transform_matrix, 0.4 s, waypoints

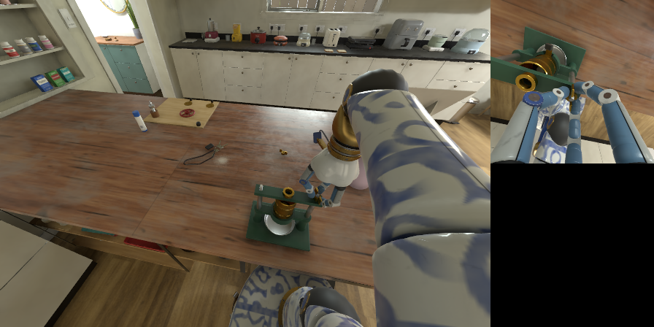R 287 31 199, 0 0 -100, -20 -98 0, 14, tips 0 -14 146, 17 0 147, -9 11 145. Base. Head 11 46. Camera 19 167 557, 69 13 -72, 19 -98 0
matrix: 0.980 -0.201 0.002 0.287 -0.201 -0.980 0.000 0.031 0.002 -0.001 -1.000 0.199; gripper: 0.014; thumb: 0.000 -0.014 0.146; index: 0.017 0.000 0.147; middle: -0.009 0.011 0.145
base: 0.000 0.000 0.000
head: 0.192 0.798

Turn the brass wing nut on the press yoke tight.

matrix: 0.753 -0.658 -0.007 0.287 -0.658 -0.753 -0.001 0.030 -0.005 0.006 -1.000 0.198; gripper: 0.017; thumb: 0.001 0.010 0.133; index: -0.022 -0.003 0.123; middle: 0.010 -0.015 0.127
